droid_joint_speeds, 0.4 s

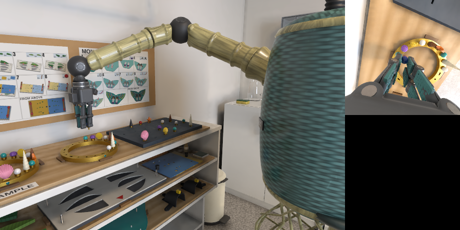R joints 119 24 47 81 123 68 158, 869 -144 932, -1 0 -100, -88 47 1, 15. Torso joints 567. Base. Camera 332 661 1162, 19 -96 -21, -98 -20 0

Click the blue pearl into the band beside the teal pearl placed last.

[-0.16, -0.17, 0.04, -0.30, 0.05, 0.03, -0.04, 1.00, 0.000, 0.000, 0.000, 0.000]
